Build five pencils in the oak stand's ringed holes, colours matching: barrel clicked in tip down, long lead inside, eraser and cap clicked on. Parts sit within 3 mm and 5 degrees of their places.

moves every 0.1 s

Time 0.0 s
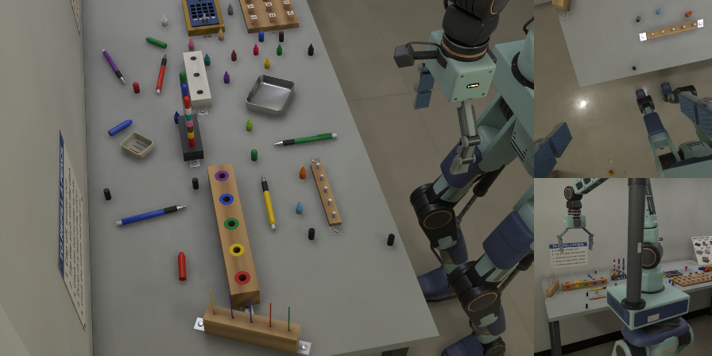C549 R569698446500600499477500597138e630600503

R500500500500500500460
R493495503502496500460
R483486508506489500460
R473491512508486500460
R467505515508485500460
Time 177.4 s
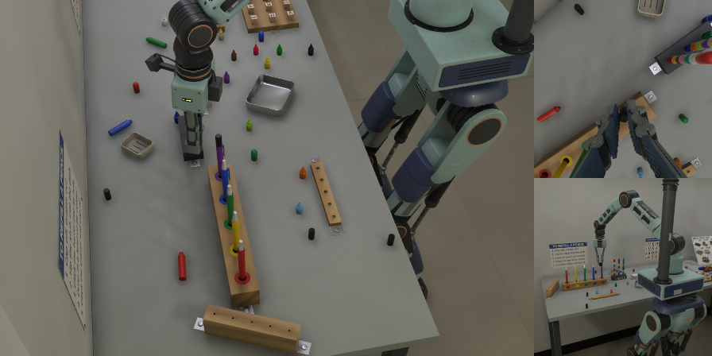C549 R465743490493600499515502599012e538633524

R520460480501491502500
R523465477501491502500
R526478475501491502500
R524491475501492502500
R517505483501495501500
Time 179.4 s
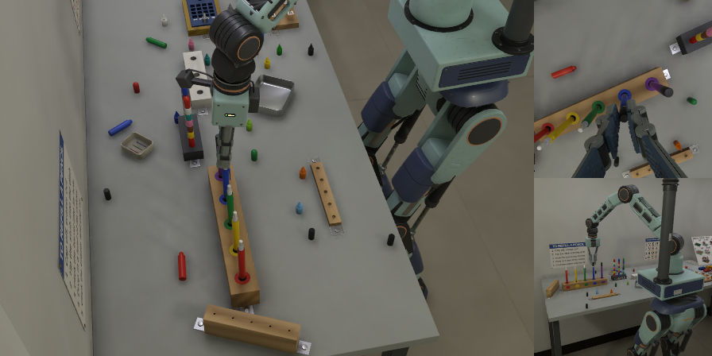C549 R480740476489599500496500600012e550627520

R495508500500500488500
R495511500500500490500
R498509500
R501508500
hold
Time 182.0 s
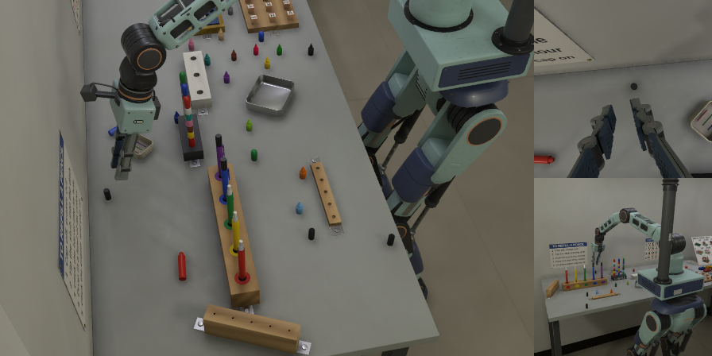C549 R424759486470594486462502593025e520657529

R466527504498493508500
R477525503499495507500
R488521501499497505500
R496512500
hold
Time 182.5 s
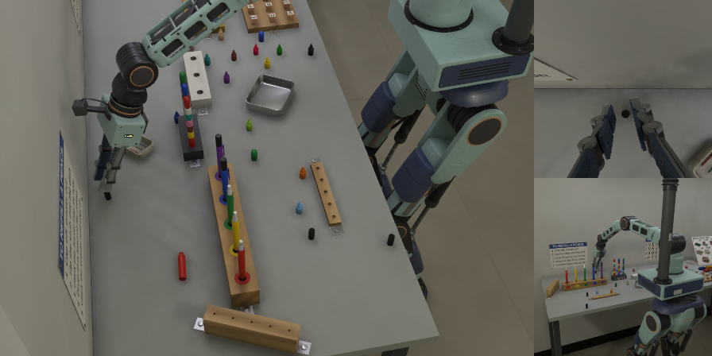C549 R415770487464591482456500590025e514670532

hold
hold
hold
hold
R500506500
R500512500
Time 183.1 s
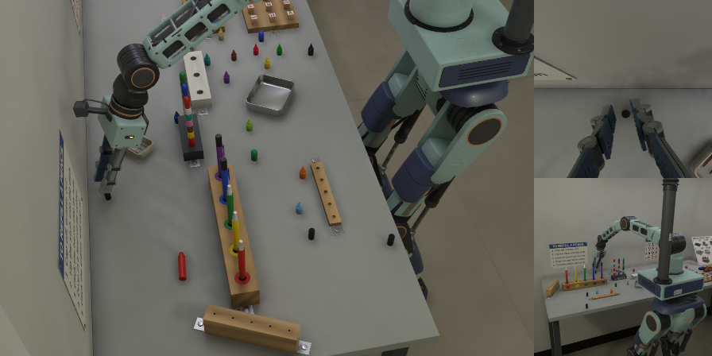C549 R415771487464591482456500590025e514670532

R500516500
R500515500
R500511500
R501508500
R500504500
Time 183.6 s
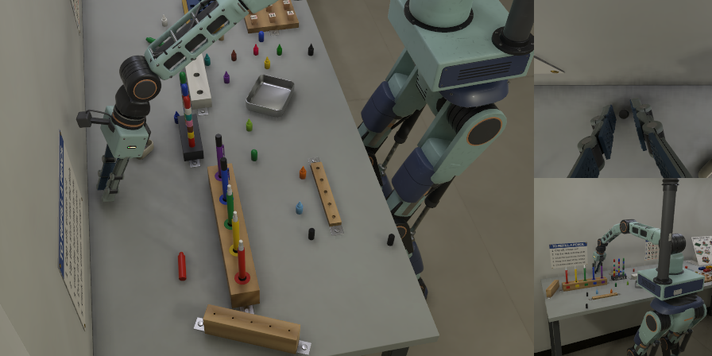C549 R416777487464591482456500590025e513675531

hold
hold
R500500500500500500475
hold
hold
hold
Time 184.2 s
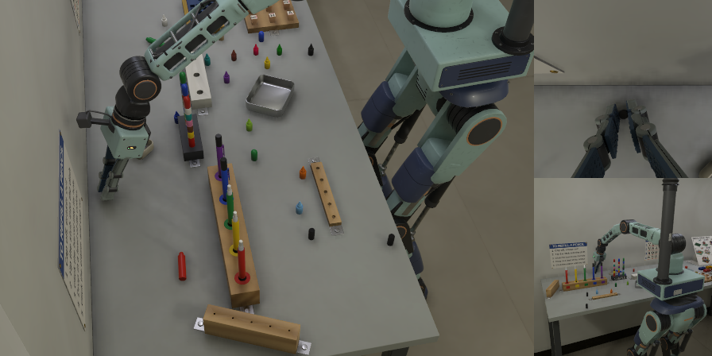C549 R415778487464591482456500590013e513675531

hold
hold
hold
hold
R507487495
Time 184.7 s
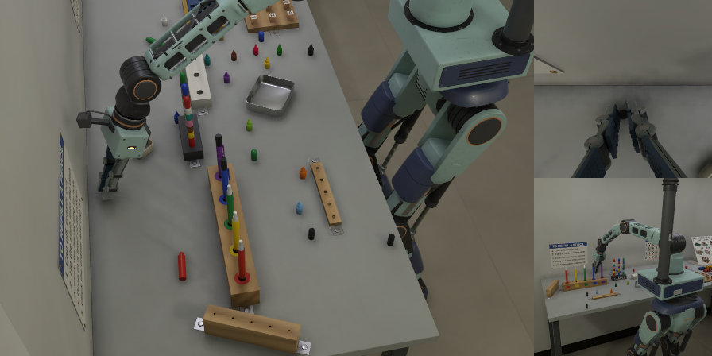C549 R416777487464591482456500590013e513675531

R515473489500500501500
R525467481
R533470475500500501500
R537472471500500501500
R539473471500500501500
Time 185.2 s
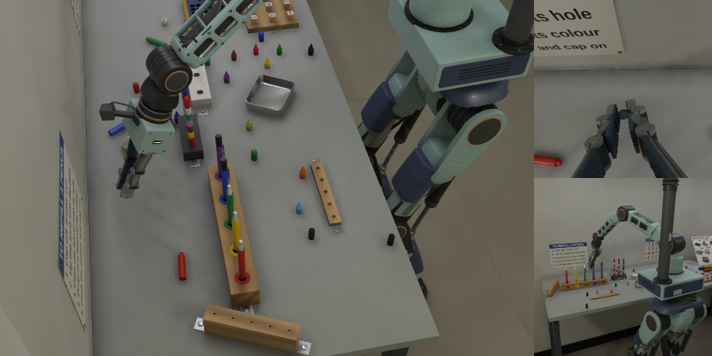C549 R432760474461590481456500590013e524654524

R539474470499500501500
R538475471499500501500
R539476470500500501500
R540477469500500501500
R540477469500500501500
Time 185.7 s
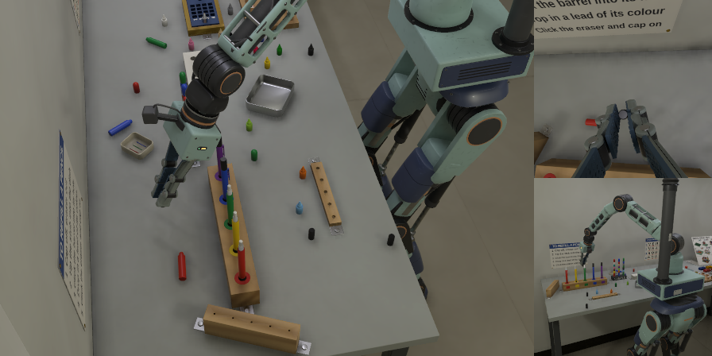C549 R453747457458588480456500590013e541639515

R540477469499500502500
R540478469
R541479468500500501500
R540481469500500501500
R540482469499500502500
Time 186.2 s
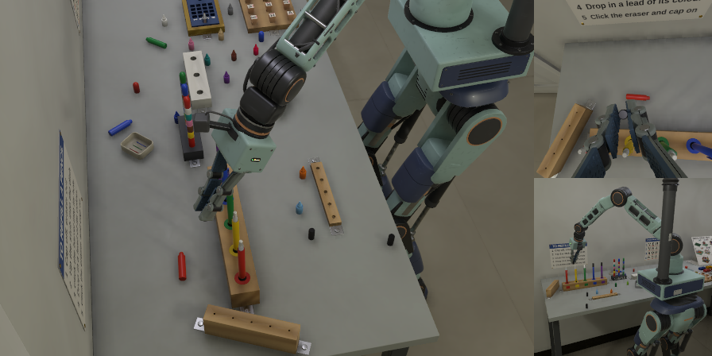C549 R476735440456587478456500590013e561631507

R539485471
R536489473500500501500
R525499479500500501500
R515507487
R507507495
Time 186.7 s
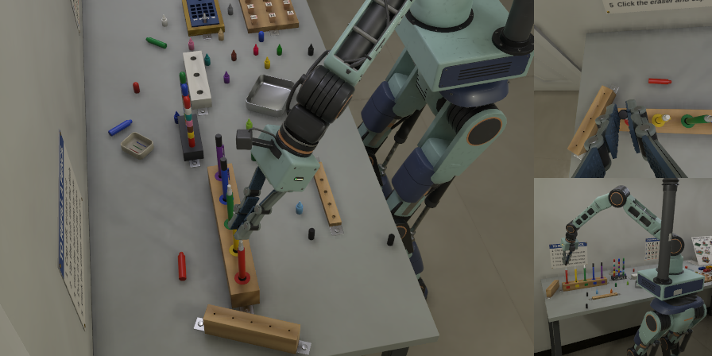C549 R490733429454586478456499590013e573631502

R502502499499500500500
hold
hold
R500504500
R501508500
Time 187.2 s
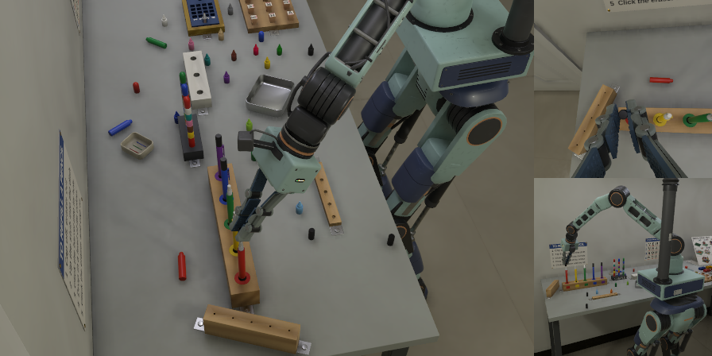C549 R490735429454586478456500590013e573631502

R501511500
R501510500
R501508501
R501507501
hold
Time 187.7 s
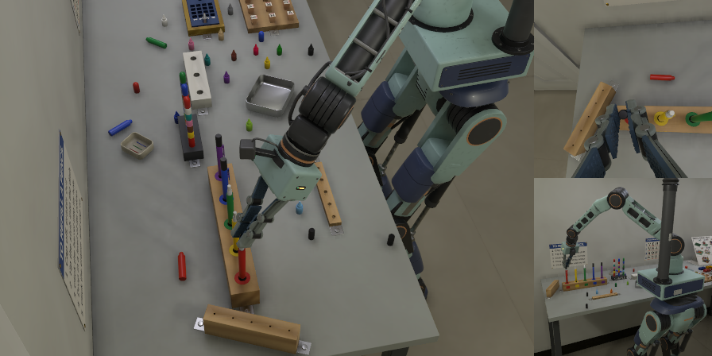C549 R490739429454586477456500590013e573633500

R500502500
hold
hold
hold
R497503499503500494500
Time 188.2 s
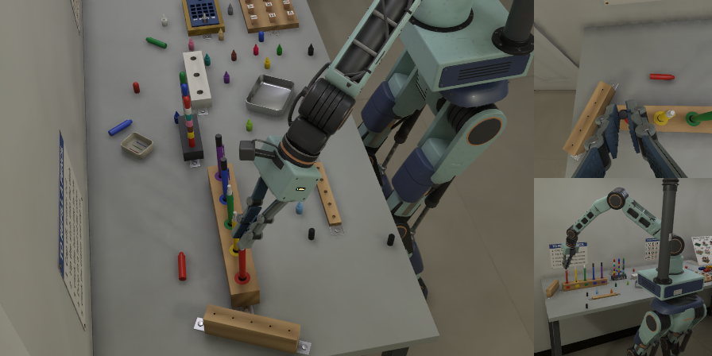C549 R490740429455586478456500590013e573633500

R494507498506500489500
R495510498504500491500
R498509499
hold
hold
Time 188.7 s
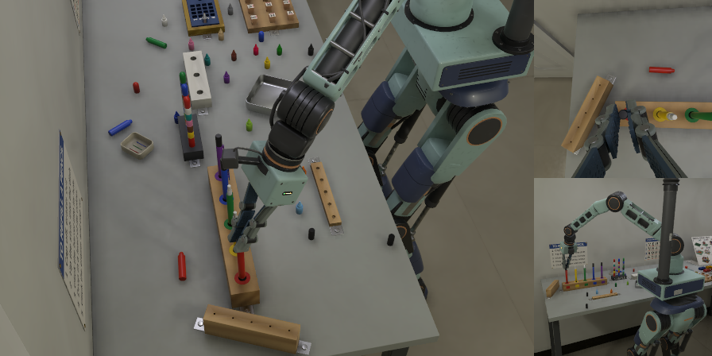C549 R489741428463591482456500590013e565637500

hold
R501504500
R501501500500500500512
R500500500
hold
hold
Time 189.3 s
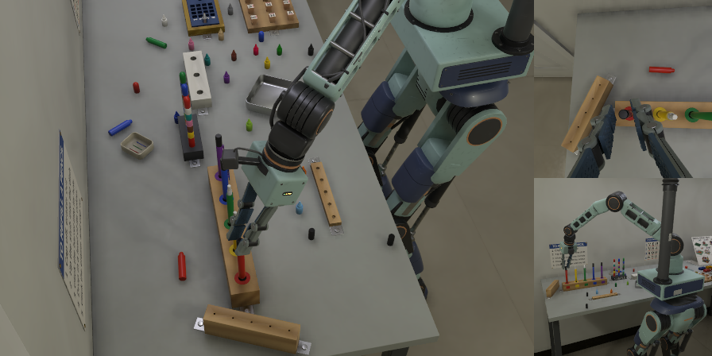C549 R489741428463591482456500590025e565637500

hold
hold
R504487502501499499500
R511477504502499498500
R527485510503498497500
R542503516504497495500e519482508
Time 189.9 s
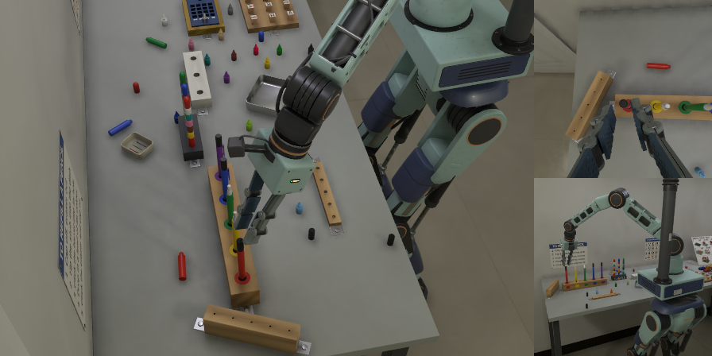C549 R494735431466593484455499589025e568632503

R549512518504497494500
R548515519505497494500
R547518518505496493500
R548521518505496493500
R546520518505497493500
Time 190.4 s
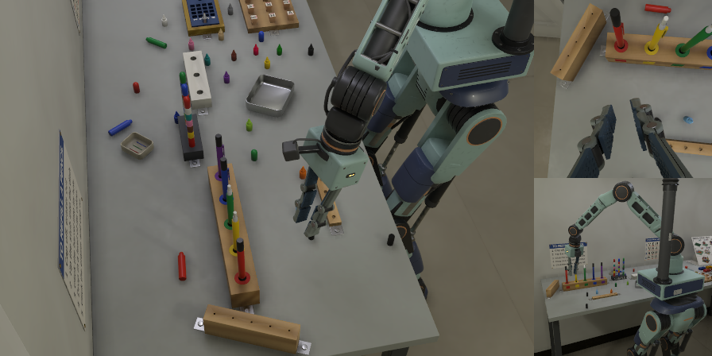C549 R521744440478597489448498586025e576625507

R546521517504497493500
R545522517504496493500
R546523517505496493500
R544524517504497493500
R543525517504497493500
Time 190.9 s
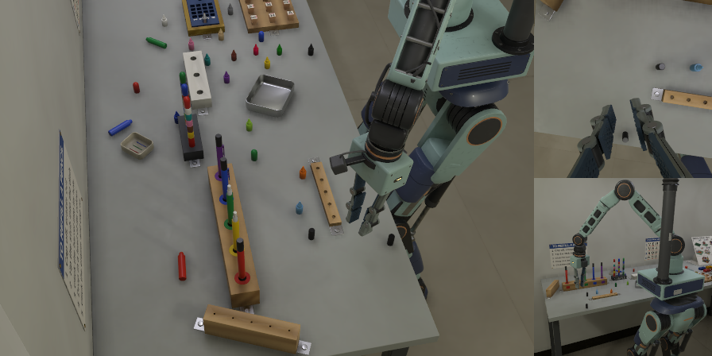C549 R546757449490599495443498582025e580624507

R539525515504496493500
R534525512503496494500
R522523509502498496500
R512519505501499497500
R505512502
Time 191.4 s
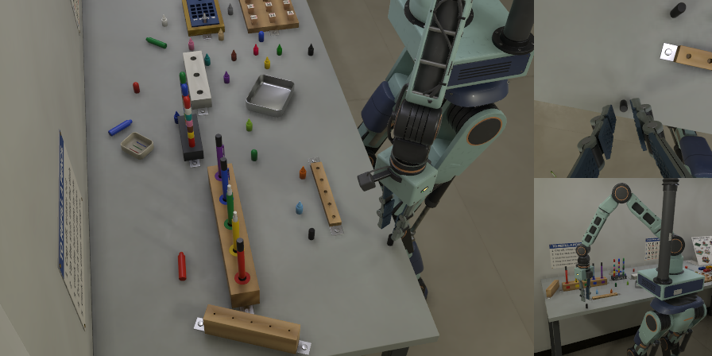C549 R562770455499600500439500579025e580628503

hold
hold
hold
R500506500
R500513500
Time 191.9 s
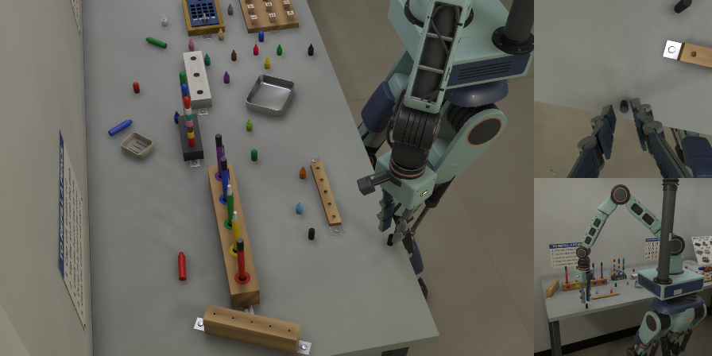C549 R562772455500600500438500579025e580629502

R500516500
R500514500
R500511500500500500500
R500508501
hold
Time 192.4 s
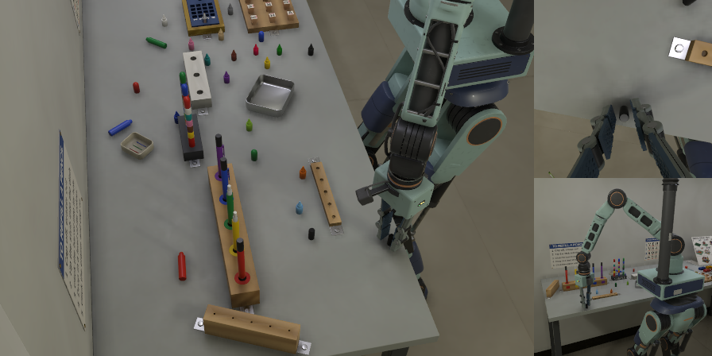C549 R562779455500600500438500579025e578634498

hold
R500500500500500500475
hold
hold
hold
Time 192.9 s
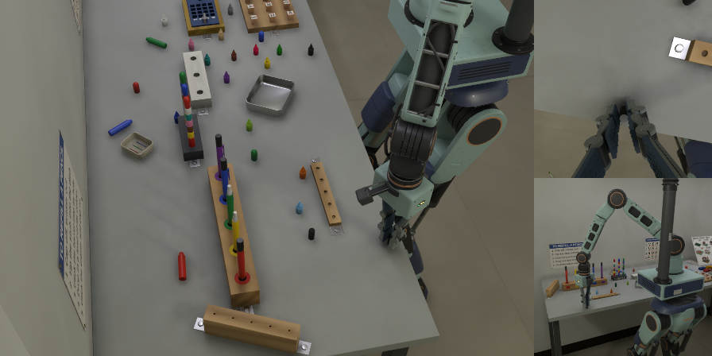C549 R562779455500600500438500579013e578634498

hold
hold
hold
hold
R493486498
R484473497499500501500
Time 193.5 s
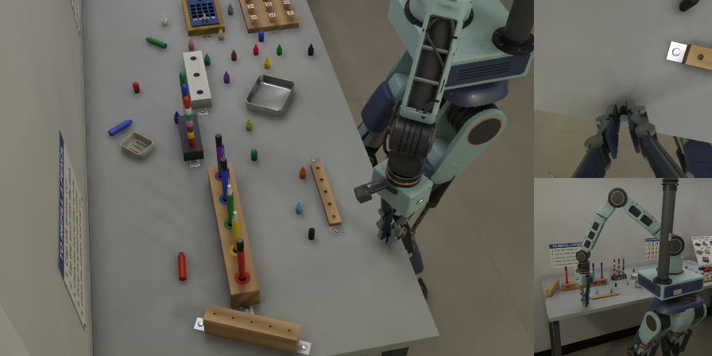C549 R560774455500600500438500579013e578632499

R472466496
R463468494499500501500
R457468492499500502500
R457471493499500502500
R454470492499500502500
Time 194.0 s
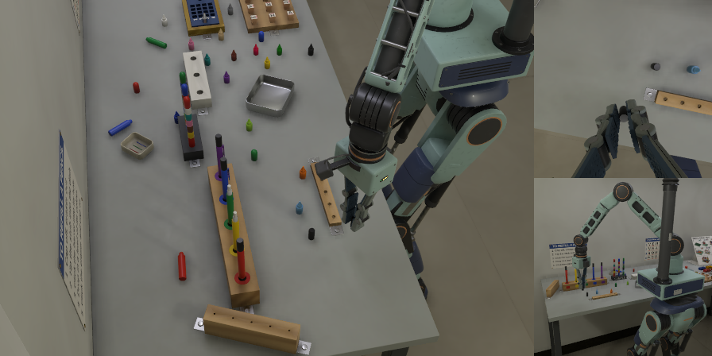C549 R539757452497600497438500579013e572625507

R453472493499500502500
R454473492499500502500
R455474492498500502500e487502503
R453475492
R454476492499500502500
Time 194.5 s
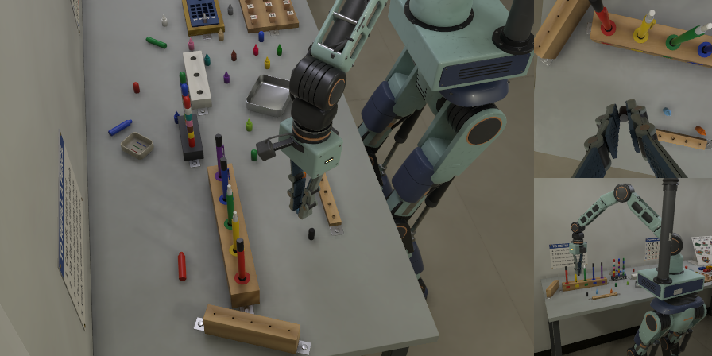C549 R513742448494600495438500579013e563626511

R452477492499500502500
R452477492498500502500
R454482493498500502500
R458486493
R469497494499500502500
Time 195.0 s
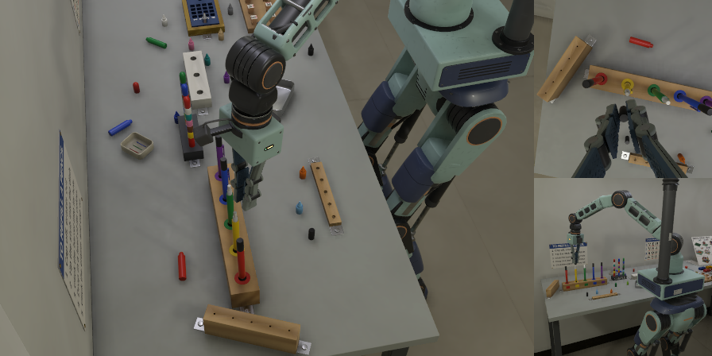C549 R489732444492599493438500579013e552634510

R482507496
R493507498
hold
R500499500
hold
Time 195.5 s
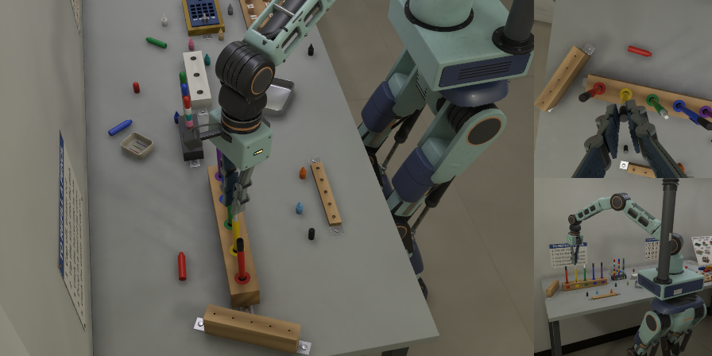C549 R486734444491599493438500579013e549637509

R500501500
R500505500
R499508501
R500510501
R501509501
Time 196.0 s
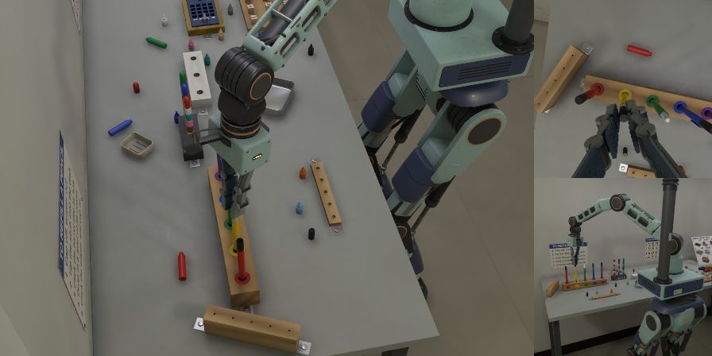C549 R485738444491599493438500579013e549638509

R501509501
R501507500
R501504500
hold
hold
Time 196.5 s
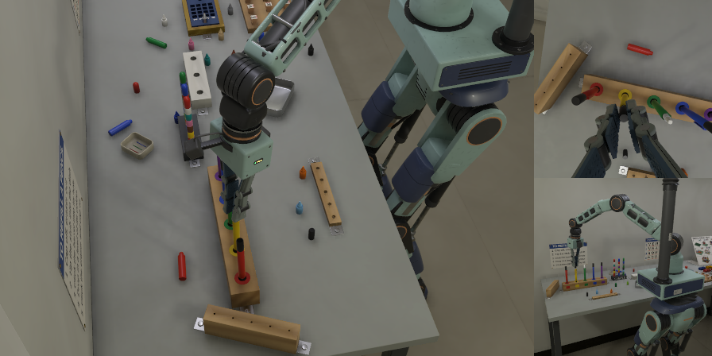C549 R486740444491599493438500579013e549639508

R497504499504500495500
R495508498507500490500
R496511498506500493500
R498510500502500498500
hold
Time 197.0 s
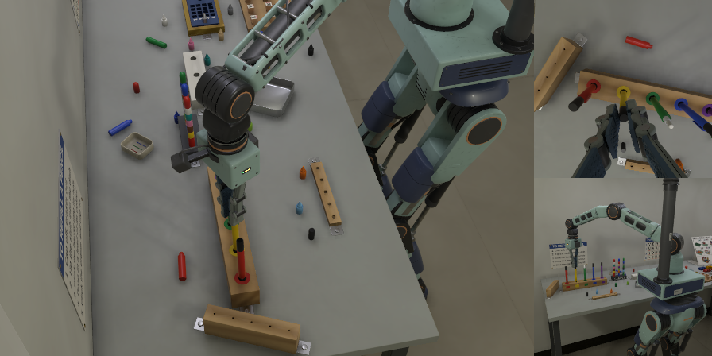C549 R484742443500600500438500578013e543650505

hold
R500505500
R500501500500500500512
R500500500
hold
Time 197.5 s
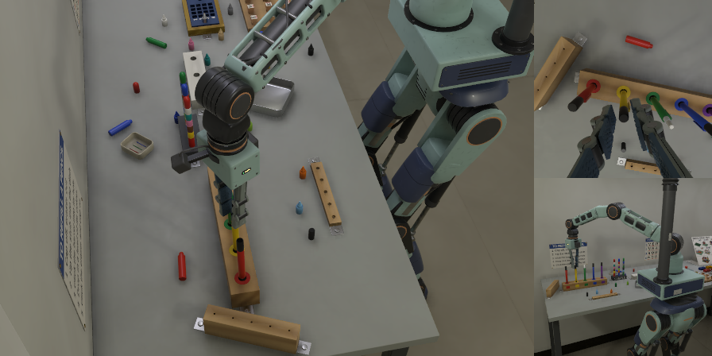C549 R484742443500600500438500578025e543650505

hold
hold
hold
R502487501
R506476503
R521486509
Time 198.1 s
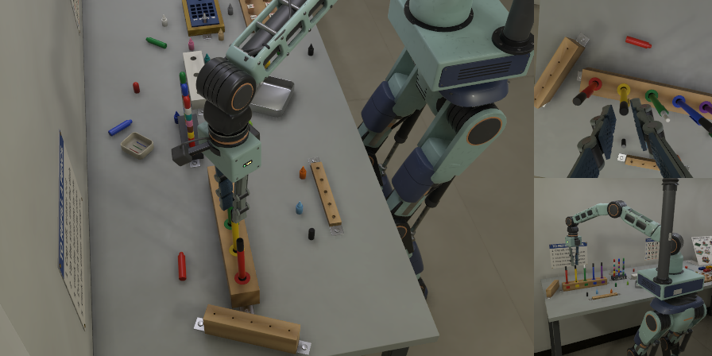C549 R486737444500600499438500578025e544646506

R536504515
R542517518
R539523517
R537528517
R535530516501500499500
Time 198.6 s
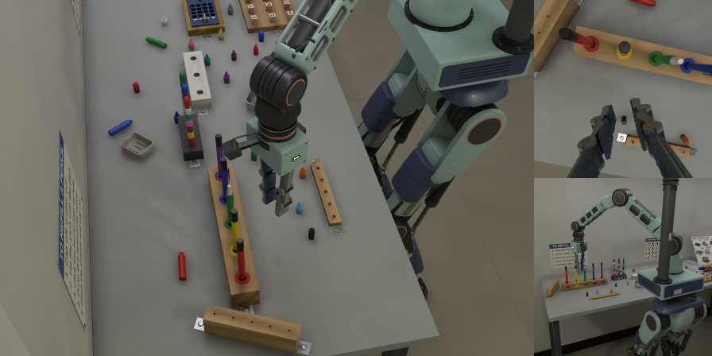C549 R506746452499600499438500579025e555631510

R534534516
R530535513
R525536510
R518534507
R510529504
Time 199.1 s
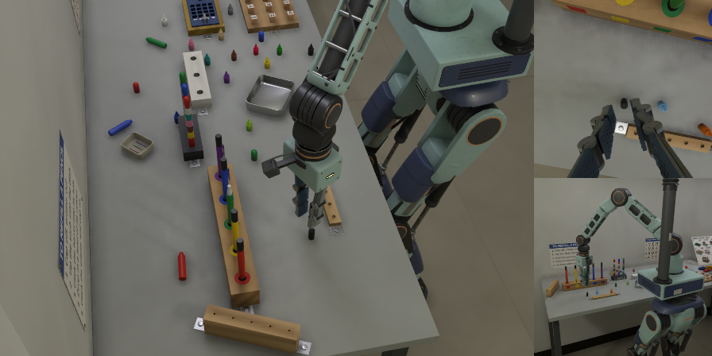C549 R521764459500600500438500579025e558632508

R504522502e499511491
R500511501
R500503500
hold
hold
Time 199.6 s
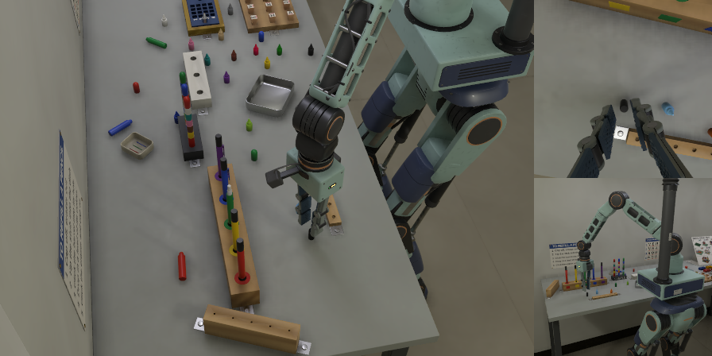C549 R522770459500600500438500579025e558635505

R500506500
R500513500
R500515500
R500514500
R500511500
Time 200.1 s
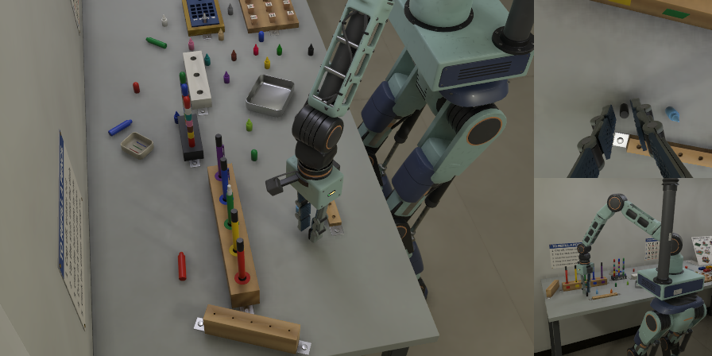C549 R522776459500600500438500579025e556639503

R500508500
R500504500
hold
hold
R500500500500500500475
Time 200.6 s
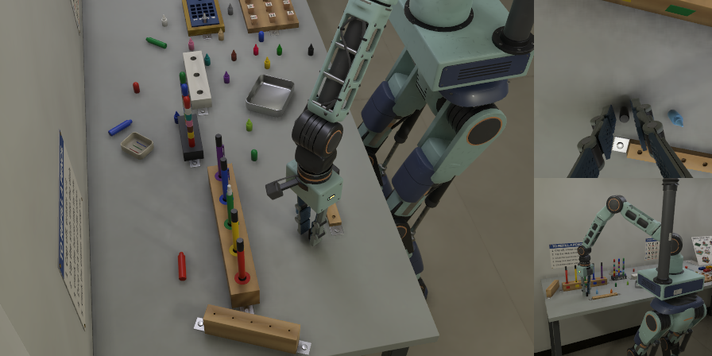C549 R522779459500600500438500579025e556640502

hold
hold
hold
hold
hold
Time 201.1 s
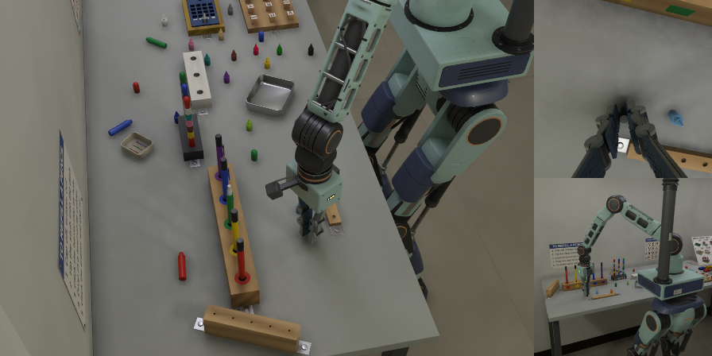C549 R522779459500600500438500579013e556640502

hold
hold
R498485500
R494470500499500501500
R487460500499500502500
R479457500499500502500
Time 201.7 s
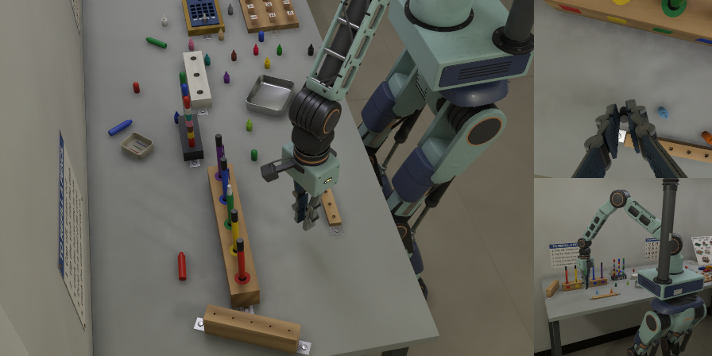C549 R518765459498600498438500578013e558633507

R473458500499500502500
R469459501498501502500
R467460500498500502500
R465463500498500502500
R463466500499500502500
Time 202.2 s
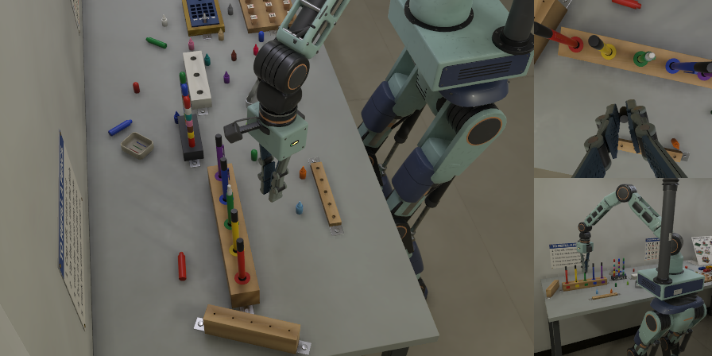C549 R500743459494600495438500579013e556626515

R461467500498500503500
R463472500
R466479500499500502500
R475494499499500502500
R485506499
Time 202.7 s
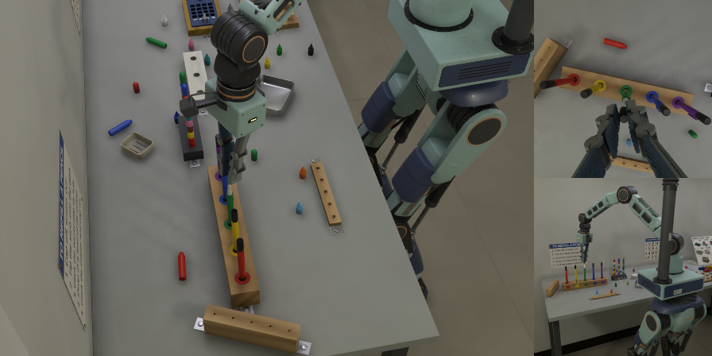C549 R483733460491599493438500579013e550628518

R494507499
R498502500
hold
hold
R500505500
